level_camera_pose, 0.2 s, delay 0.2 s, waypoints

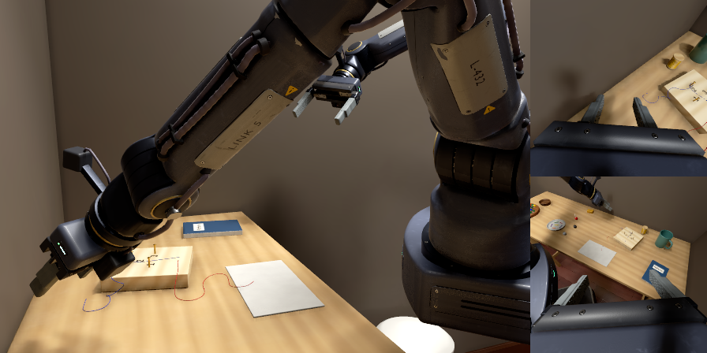R 125 17 985, -56 64 -52, -75 -13 65, 110. L -263 216 500, -68 64 35, 45 0 89, 52. Camera 1119, 0 17 99, 100 0 0
R531504496444564448425487565110 L434554375432564535545500589052

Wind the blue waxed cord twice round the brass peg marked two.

R532504496444564448425487565110 L447536380435564540553500585060
